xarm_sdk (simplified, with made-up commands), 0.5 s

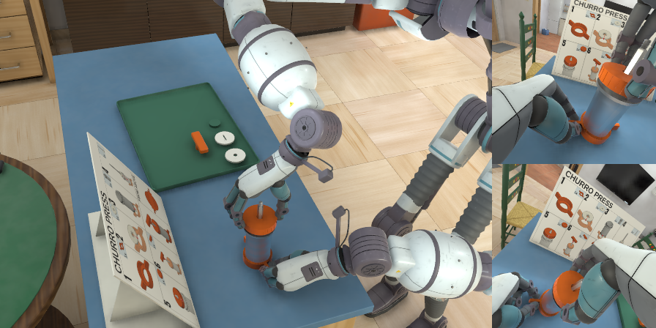R 671 -90 151, -3 -1 -100, 88 -47 -2, 67, tips 21 13 153, 34 100 155, 9 100 154. L 673 -35 19, 3 -71 -70, -100 -5 0, 0, tips 22 -48 153, 25 -71 155, 8 -56 78. Base. Camera 1215 551 1065, -46 -58 -67, -80 60 3
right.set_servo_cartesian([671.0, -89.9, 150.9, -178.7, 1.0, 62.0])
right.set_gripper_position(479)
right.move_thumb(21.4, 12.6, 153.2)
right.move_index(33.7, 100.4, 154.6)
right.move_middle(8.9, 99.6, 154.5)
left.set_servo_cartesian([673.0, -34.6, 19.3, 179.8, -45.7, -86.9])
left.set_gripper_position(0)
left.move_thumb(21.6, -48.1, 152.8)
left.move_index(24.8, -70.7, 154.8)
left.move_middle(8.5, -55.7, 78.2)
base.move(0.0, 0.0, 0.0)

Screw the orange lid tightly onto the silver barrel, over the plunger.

right.set_servo_cartesian([670.6, -89.9, 148.9, -179.5, 1.8, 18.6])
right.set_gripper_position(372)
right.move_thumb(24.0, 37.7, 150.3)
right.move_index(32.2, 88.8, 153.6)
right.move_middle(9.1, 88.0, 152.4)
left.set_servo_cartesian([673.0, -34.7, 19.8, 179.8, -45.7, -87.0])
left.move_thumb(24.4, -60.5, 148.8)
left.move_index(26.8, -57.3, 150.0)
left.move_middle(8.4, -55.7, 78.2)
